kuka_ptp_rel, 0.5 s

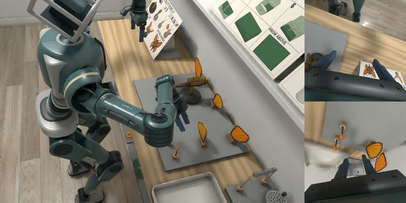R joints 123 62 -128 131 -115 94 -63, 407 -350 157, 33 -50 -80, 78 62 -7, 41. L joints 123 48 -99 113 -63 96 -115, 380 182 280, 0 0 -100, 0 100 0, 110. Torso joints 352. Base. Camera -55 -879 1003, 33 60 -73, 92 -38 10

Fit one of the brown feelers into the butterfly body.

R: PTP_REL {A1 -7.76, A2 13.00, A3 -1.57, A4 5.41, A5 -16.98, A6 7.35, A7 8.57}
L: PTP_REL {A1 0.04, A2 -0.04, A3 0.03, A4 -0.08, A5 0.05, A6 0.07, A7 -0.02}
